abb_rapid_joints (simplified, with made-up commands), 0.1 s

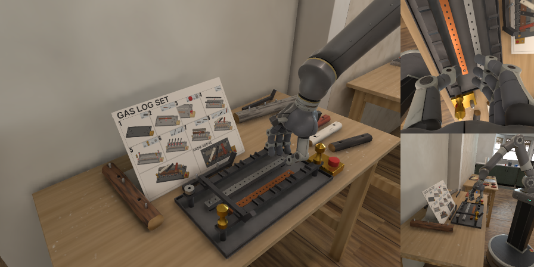R joints 53 24 18 120 -14 30 27, 474 -296 119, 20 -6 -98, 39 -91 13, 26, tips 0 -25 175, 30 23 178, 0 24 178, -30 23 178. Torso joints 756. Base. Camera 651 401 644, 10 -84 -54, -100 -8 -6
MoveAbsJ [53.4,24.2,17.7,120.1,-14.2,29.7,26.6], v10, fine, tool0;
g_MoveTo 25.5;
Set_thumb [0.0,-25.2,175.3];
Set_index [30.3,23.5,178.0];
Set_middle [0.0,23.6,177.8];
Set_ring [-30.3,23.2,178.1];
Set_torso [755.8];
Set_base [0.0,0.0,0.0];

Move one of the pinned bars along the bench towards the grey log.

MoveAbsJ [62.0,28.5,25.9,116.5,-17.3,25.9,4.5], v400, fine, tool0;
g_MoveTo 25.2;
Set_thumb [0.0,-25.3,175.2];
Set_index [30.3,23.1,178.0];
Set_middle [0.0,23.7,177.7];
Set_ring [-30.3,23.3,178.1];
